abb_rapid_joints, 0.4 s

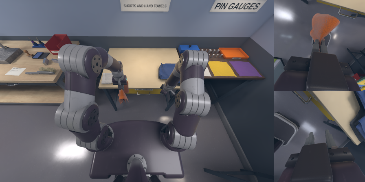R joints 8 36 20 112 3 -5 -64, 452 -246 870, 27 -4 -96, 76 -60 24, 40. L joints -11 15 23 104 1 37 11, 414 117 999, 1 -1 -100, 1 -100 1, 8. Torso joints 734. Base. Head 0 58. Camera 12 -1 1596, 53 0 -85, 0 -100 0
T_ROB_R: MoveAbsJ [8.2,36.2,20.3,112.0,2.8,-4.6,-63.7], vmax, fine, tool0;
T_ROB_R: g_MoveTo 40.5;
T_ROB_L: MoveAbsJ [-11.1,14.5,23.2,104.5,0.8,37.2,10.9], vmax, fine, tool0;
T_ROB_L: g_MoveTo 8.2;
Set_torso [734.3];
Set_base [0.0,0.0,0.0];
Set_head [-0.1,57.9];

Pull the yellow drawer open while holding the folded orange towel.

T_ROB_R: MoveAbsJ [-0.1,39.9,26.7,112.4,0.3,-22.0,-66.4], vmax, fine, tool0;
T_ROB_L: MoveAbsJ [-7.5,13.6,23.6,105.5,0.8,36.4,7.4], vmax, fine, tool0;
T_ROB_L: g_MoveTo 4.3;
Set_base [0.1,0.0,0.0];
